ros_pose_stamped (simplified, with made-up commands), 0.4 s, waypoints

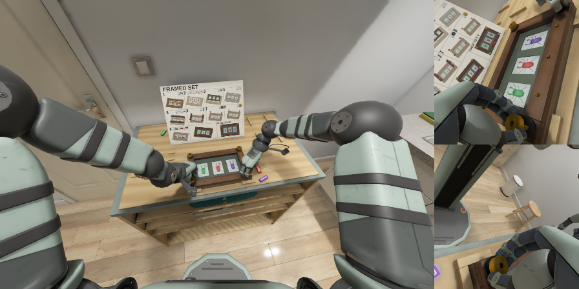R 469 -136 915, -1 0 -100, -64 76 1, 16, tips 12 25 103, 20 54 105, 4 53 104, -9 36 47. L 424 100 934, -1 0 -100, -94 33 1, 17, tips 12 -24 104, 20 -52 105, 5 -54 105, -8 -35 48. Base. Head 0 47. Camera 134 -1 1449, 68 0 -73, 0 -100 0
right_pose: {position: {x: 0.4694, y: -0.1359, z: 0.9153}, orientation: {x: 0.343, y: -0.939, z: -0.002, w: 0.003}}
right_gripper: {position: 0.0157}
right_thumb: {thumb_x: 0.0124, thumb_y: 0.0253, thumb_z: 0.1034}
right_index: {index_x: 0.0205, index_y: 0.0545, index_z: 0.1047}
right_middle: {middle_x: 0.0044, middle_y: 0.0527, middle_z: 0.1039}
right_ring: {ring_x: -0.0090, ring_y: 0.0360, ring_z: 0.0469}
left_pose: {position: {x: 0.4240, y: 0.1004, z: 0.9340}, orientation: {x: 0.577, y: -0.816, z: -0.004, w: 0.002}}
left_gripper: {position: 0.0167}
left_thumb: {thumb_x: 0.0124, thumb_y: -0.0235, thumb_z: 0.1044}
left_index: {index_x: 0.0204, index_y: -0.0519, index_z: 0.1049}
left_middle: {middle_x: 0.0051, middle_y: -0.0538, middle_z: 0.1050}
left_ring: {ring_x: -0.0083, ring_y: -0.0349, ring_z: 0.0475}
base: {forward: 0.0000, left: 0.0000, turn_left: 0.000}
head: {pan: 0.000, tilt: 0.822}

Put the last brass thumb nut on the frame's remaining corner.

right_pose: {position: {x: 0.4695, y: -0.1346, z: 0.9141}, orientation: {x: 0.343, y: -0.939, z: -0.002, w: 0.002}}
right_gripper: {position: 0.0008}
right_thumb: {thumb_x: 0.0134, thumb_y: 0.0473, thumb_z: 0.0946}
right_index: {index_x: 0.0183, index_y: 0.0428, index_z: 0.1008}
right_middle: {middle_x: 0.0046, middle_y: 0.0447, middle_z: 0.1008}
right_ring: {ring_x: -0.0091, ring_y: 0.0360, ring_z: 0.0468}
left_pose: {position: {x: 0.4229, y: 0.1014, z: 0.9250}, orientation: {x: 0.577, y: -0.816, z: 0.011, w: 0.003}}
left_gripper: {position: 0.0017}
left_thumb: {thumb_x: 0.0134, thumb_y: -0.0369, thumb_z: 0.1003}
left_index: {index_x: 0.0190, index_y: -0.0459, index_z: 0.1030}
left_middle: {middle_x: 0.0052, middle_y: -0.0470, middle_z: 0.1020}
left_ring: {ring_x: -0.0083, ring_y: -0.0359, ring_z: 0.0465}
